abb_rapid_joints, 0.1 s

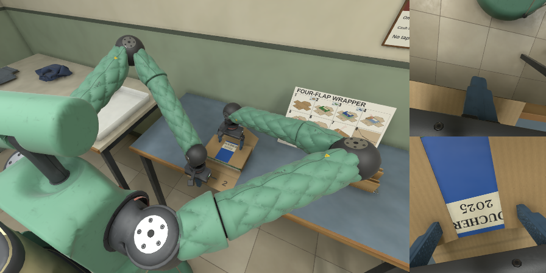R joints 104 48 -113 116 -88 74 -110, 687 -201 42, 0 0 -100, 6 100 0, 108. L joints 113 1 -119 127 93 -55 117, 417 -154 10, 0 1 -100, 5 100 1, 0. Torso joints 563. Base. Camera -29 -444 830, 63 35 -70, 45 -89 -4
T_ROB_R: MoveAbsJ [103.7,48.1,-113.3,116.4,-88.1,74.2,-110.5], vmax, fine, tool0;
T_ROB_R: g_MoveTo 108.3;
T_ROB_L: MoveAbsJ [113.4,1.3,-118.5,127.5,93.3,-54.6,116.6], vmax, fine, tool0;
T_ROB_L: g_MoveTo 0.0;
Set_torso [563.1];
Set_base [0.0,0.0,0.0];

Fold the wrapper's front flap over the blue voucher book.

T_ROB_R: MoveAbsJ [103.3,48.1,-113.5,116.3,-88.4,73.9,-110.5], vmax, fine, tool0;
T_ROB_L: MoveAbsJ [113.3,1.5,-118.6,126.9,93.6,-54.8,115.8], vmax, fine, tool0;
Set_base [0.0,0.1,0.0];
